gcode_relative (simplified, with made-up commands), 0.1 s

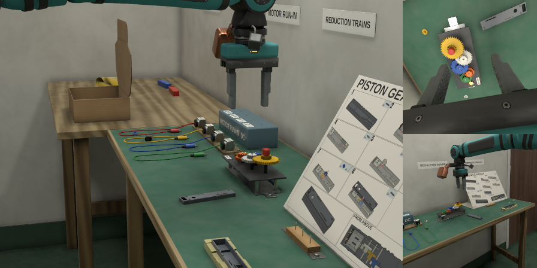R 291 -643 200, 0 0 -100, -14 99 0, 60. Base. Camera -932 -384 439, 96 -13 -24, -13 -99 0

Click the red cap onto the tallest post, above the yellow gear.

M2
